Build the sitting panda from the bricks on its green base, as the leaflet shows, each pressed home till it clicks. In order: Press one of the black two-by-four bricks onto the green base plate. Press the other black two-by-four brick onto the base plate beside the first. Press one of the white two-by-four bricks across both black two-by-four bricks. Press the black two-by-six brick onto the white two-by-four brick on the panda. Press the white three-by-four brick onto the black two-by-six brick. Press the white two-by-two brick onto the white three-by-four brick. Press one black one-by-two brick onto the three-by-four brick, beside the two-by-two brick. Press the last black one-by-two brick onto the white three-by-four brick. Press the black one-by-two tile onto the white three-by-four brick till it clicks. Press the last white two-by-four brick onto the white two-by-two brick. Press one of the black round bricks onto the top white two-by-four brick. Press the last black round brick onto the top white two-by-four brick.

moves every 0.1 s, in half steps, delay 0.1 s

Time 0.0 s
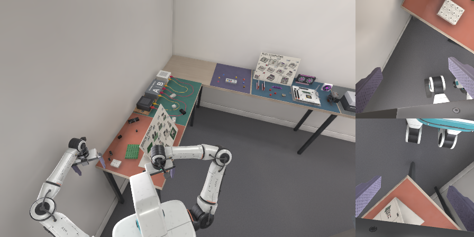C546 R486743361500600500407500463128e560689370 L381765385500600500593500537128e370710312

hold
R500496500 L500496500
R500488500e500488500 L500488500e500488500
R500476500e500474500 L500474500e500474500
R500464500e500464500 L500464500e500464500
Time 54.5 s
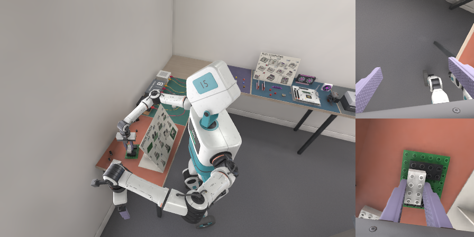C546 R421798448500600500600500502041e470713502 L451723326500600500478500598128e522668304

hold
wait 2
Re496486495
Re493466492
Re493460492
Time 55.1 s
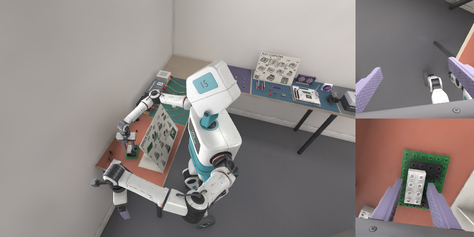C546 R421798448500600500600500502047e469712502 L451723326500600500478500598128e522668304

R500500500e492458488
Re493458485
Re494456481 Le502494499
Re495456478
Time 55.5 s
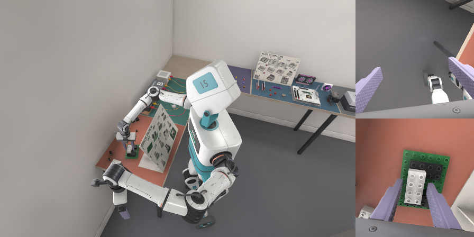C546 R421798448500600500600500502047e468703499 L451723326500600500478500598128e522668304

Re495460475
R500500500e498460476
Re498466476
Re500478484
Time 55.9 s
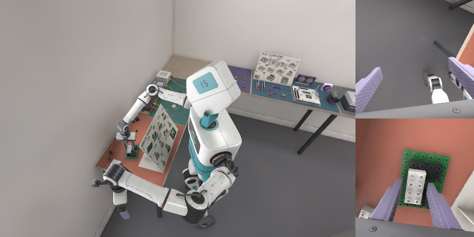C546 R421798448500600500600500502047e467694494 L451723326500600500478500598128e522668304

hold
R500500500
hold
hold
R500486500
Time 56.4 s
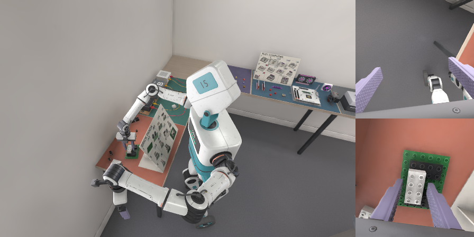C546 R421798448500600500600500502047e467691492 L451723326500600500478500598128e522668304

R501468502e506494519
R501446502e509496532
R499432508e513496539
R496440532501496502500e515492542
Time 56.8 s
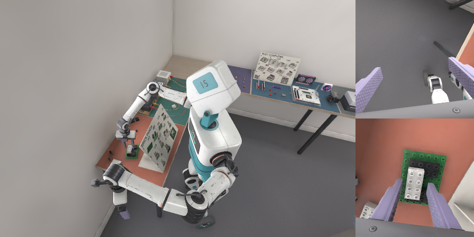C546 R421791448500600500600500502047e468690496 L451723326500600500478500598128e522668304

R494460561504492502540e521492548
R493482587506486500540e524494553
R492498604506482500540e527504559
R491510608507480502540e531522563
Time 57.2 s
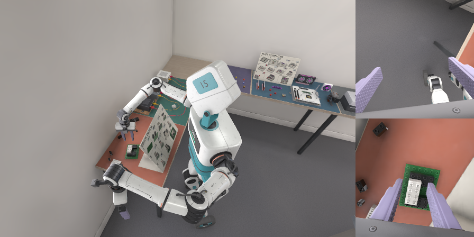C546 R420782461499600503600501508047e472688506 L451723326500600500478500598128e522668304

R491514608507480502540
R491518608507480502540
R489518607508480503524
R491522606508480503500
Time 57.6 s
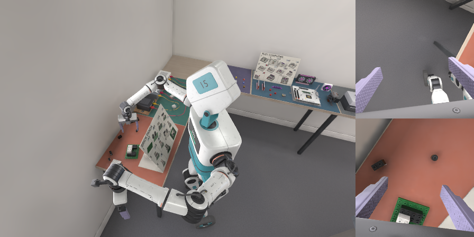C546 R418784485496600507597502524112e479692519 L451723326500600500478500598128e522668304

R491524608508480501500e530526538
R491524608508480501500
R491524606508482501500
R490522593507486502500
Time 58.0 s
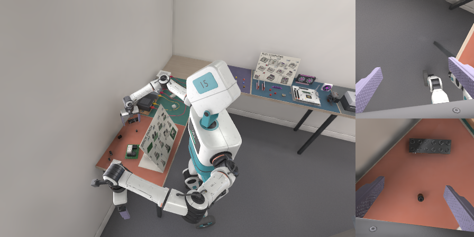C546 R416790509494599512592501539115e485697527 L451723326500600500478500598128e522668304

R491518579505488503500
R496516554
R498512531503498500500
R498506513
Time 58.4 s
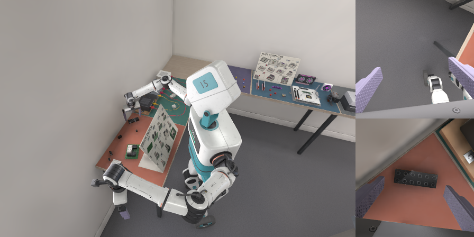C546 R414794526492599515588501547115e488700531 L451723326500600500478500598128e522668304

hold
hold
hold
R497508500
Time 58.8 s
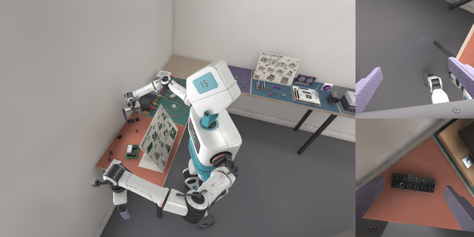C546 R414795528492598516588500547115e488701530 L451723326500600500478500598128e522668304

R496520501
R496534501
R498542501500500500460
R498536501498500501460
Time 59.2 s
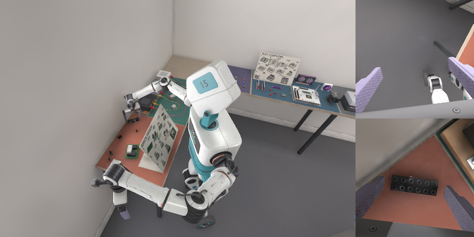C546 R413799528492598516588500547115e487703529 L451723326500600500478500598128e522668304

R500522500498500501460
R500510500
R500502500500500500460
R500502500500500500490
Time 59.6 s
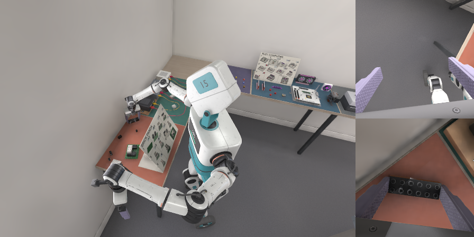C546 R413804528491598515588500547094e486705528 L451723326500600500478500598128e522668304

R500502500500500500490
R501502502500500500490
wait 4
R500486500
R500470500
R500452500
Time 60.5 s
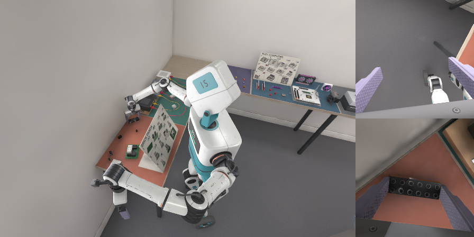C546 R413803528492598515588500547094e486705528 L451723326500600500478500598128e522668304

R500444494
R505452475502496499500e505472503
R511464451500490497500
R515472432500478497500
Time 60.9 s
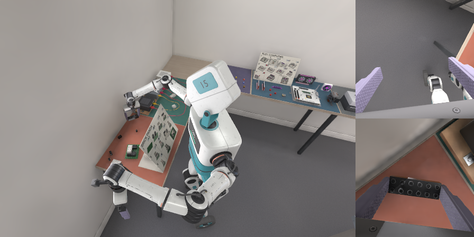C546 R414792524491598515587500549094e488700530 L451723326500600500478500598128e522668304

R517474419500468497500
R518476416500464497500
R515478416499464496500
R516480418499462496500
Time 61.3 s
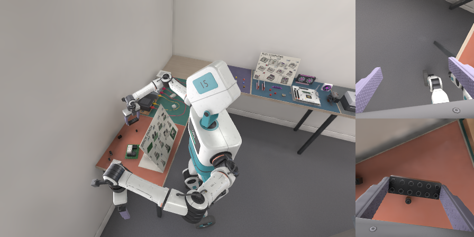C546 R417787509490598514575499566094e489696530 L451723326500600500478500598128e522668304

R515480416500462497500
R513482414499464498500e483484480
R511482414499464498500
R505484414497464500500
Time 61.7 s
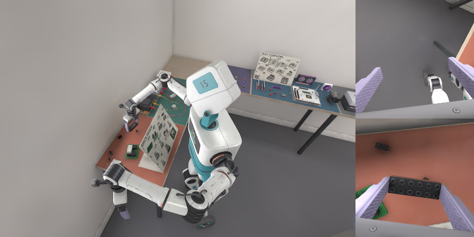C546 R421782488488599510550497586094e485694527 L451723326500600500478500598128e522668304

R502486414497464500500
R495494415496462501500
R489504414497462503500
R489516414497464503500e469500455
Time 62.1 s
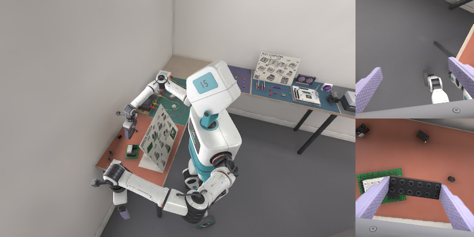C546 R420780469485599505523499597094e480692520 L451723326500600500478500598128e522668304

R495524417498466504500
R501530425498474504500
R506532437497482503500
R506528464
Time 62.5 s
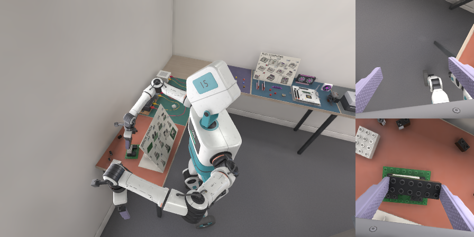C546 R420785451482598500500500600094e473693510 L451723326500600500478500598128e522668304

R502522487
R500514497500498500500
hold
hold
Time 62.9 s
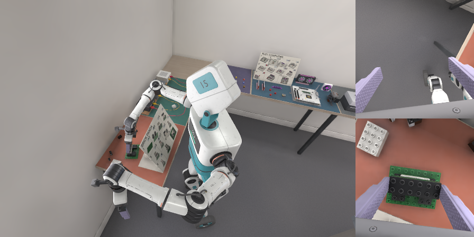C546 R420790448482598499497500600094e471696507 L451723326500600500478500598128e522668304

hold
R500506503500502500500
R498514501
R500516500
R500512500
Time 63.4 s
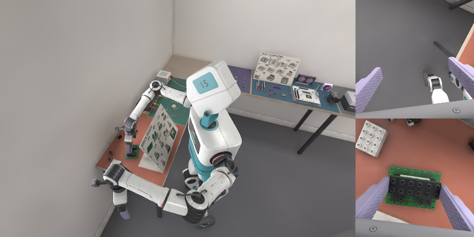C546 R420791448482598499498500600094e471697506 L451723326500600500478500598128e522668304

hold
hold
hold
R498514501
R498524501
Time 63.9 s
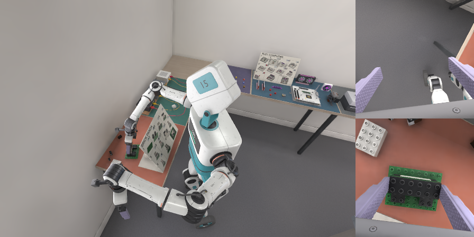C546 R420792448482598499498501600094e471697506 L451723326500600500478500598128e522668304

R498532501
R498538501500500497500
R498536501
R498532501
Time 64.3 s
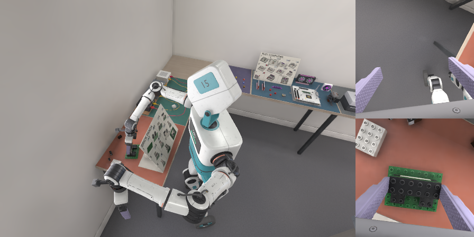C546 R420793448482598499498500600094e471698506 L452723326500600500478500598128e522668304

R498516501
R501500502500500500500
R501496502
hold
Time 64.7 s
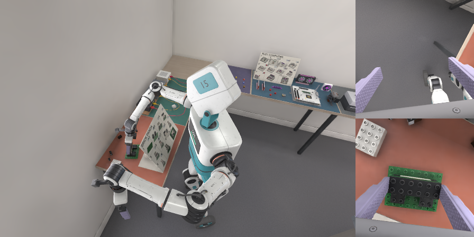C546 R420793448482598499498500600094e471698506 L451723326500600500478500598128e522668304

hold
hold
R499500498500500500517
hold
R500500500
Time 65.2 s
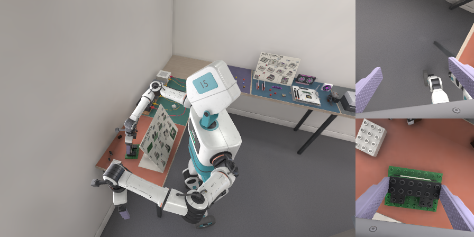C546 R420793448482598499498500600094e471698506 L451723326500600500478500598128e522668304

hold
hold
hold
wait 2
R500486500
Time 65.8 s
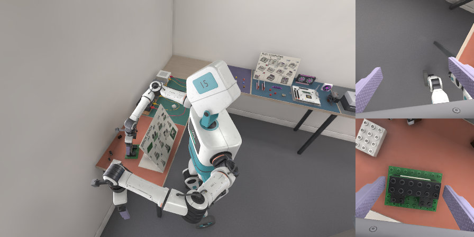C546 R420793448482598499498500600111e471698506 L451723326500600500478500598128e522668304

R500470500e504480505
R500450500e507472508
R500442497500502500500e505470503
R488454484501504502500e498478489
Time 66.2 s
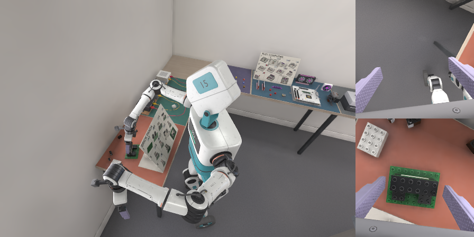C546 R420786448482598499498500600111e472694507 L451723326500600500478500598128e522668304

R477476467501508504460
R461504446501516507460
R448524431503522510460
R443536425503526513460
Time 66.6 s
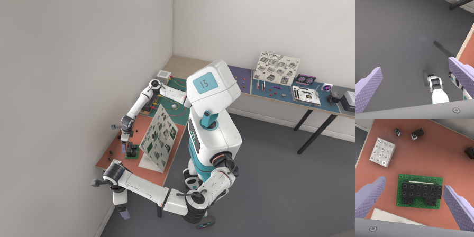C546 R415781441479598501506500600108e469692500 L451723326500600500478500598128e522668304

R444542426502526514500
R452542435500522513500
R461538449499516511500
R473530465499510508500
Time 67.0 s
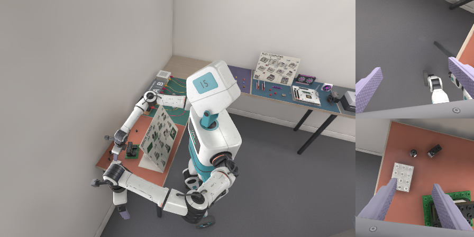C546 R404789425472596508524499597068e464699478 L451723326500600500478500598128e522668304

R486522481
hold
R497502500
hold
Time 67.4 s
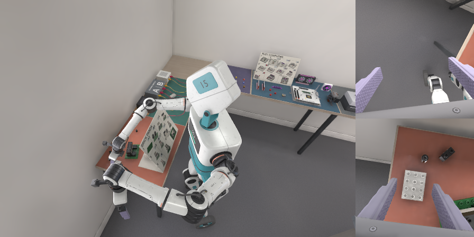C546 R400794420469595509529500596068e464704470 L451723326500600500478500598128e522668304

hold
R498510501
R498522501
R500536500
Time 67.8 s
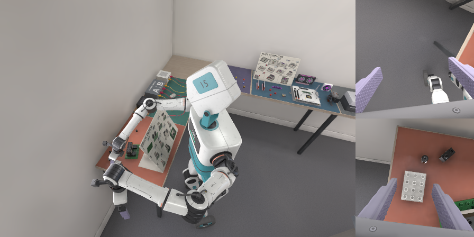C546 R400795420469595509529500596068e464704470 L451723326500600500478500598128e522668304

R499544498500500500460
R499536498500500500460
R500522500500500500460
hold
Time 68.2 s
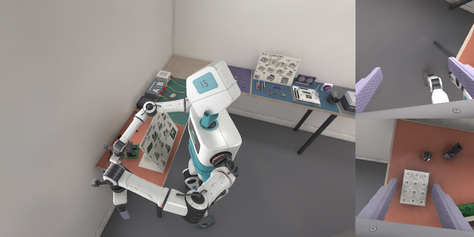C546 R399803420469595509528500596057e464710467 L451723326500600500478500598128e522668304

R500502500500500500460
R500502500500500500490
R500502500500500500490
R500502500500500500490
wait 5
R500488500
R500468500
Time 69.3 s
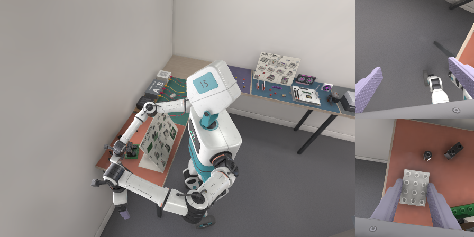C546 R400804420469595509528500596046e464710467 L451723326500600500478500598128e522668304

R500438500502496499500
R501422502500490497500
R503434503500478494500
R505456506503468492500
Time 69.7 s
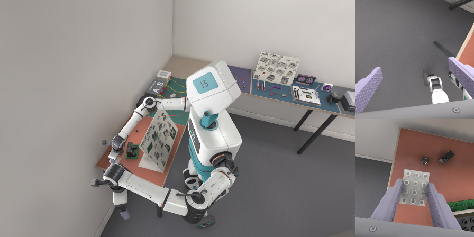C546 R400790420469595508523500597046e464703471 L451723326500600500478500598128e522668304

R508470506503464492500
R508472506502464490500e504480526
R511474509501464492500e502482527
R512476514500464494500
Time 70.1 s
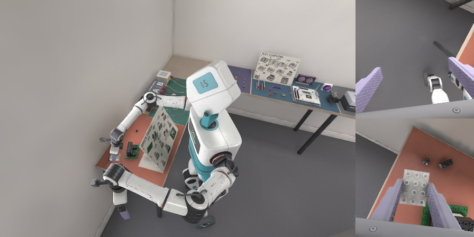C546 R401783422474597502495497600046e464698477 L451723326500600500478500598128e522668304

R514480517500464494500
R516482518500464494500
R517486520500462494500
R517488520500462494500
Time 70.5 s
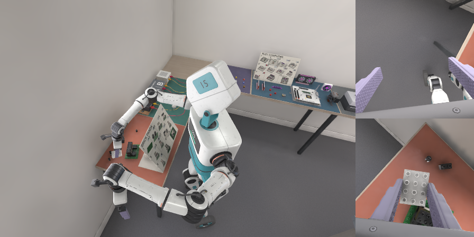C546 R405778426479598495467497594046e465696485 L451723326500600500478500598128e522668304

R518490521498464494500
R518492521497464497500
R517494523497462497500
R518496521497462497500
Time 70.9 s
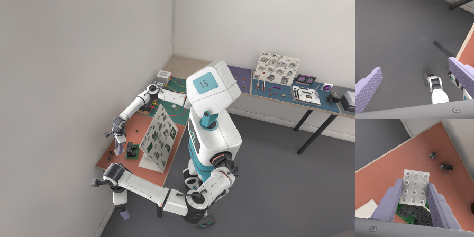C546 R409776430484598489441500581046e467695494 L451723326500600500478500598128e522668304

R520498523497464497500
R520498523496464498500
R518498524496462501500
R518500524496462501500
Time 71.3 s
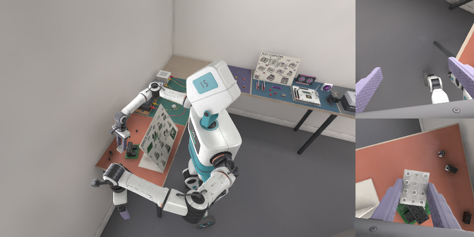C546 R413776435489598482421502561046e469697502 L451723326500600500478500598128e522668304

R520500523494464500500
R518502524494464500500
R520504523494462502500
R520506523494462502500
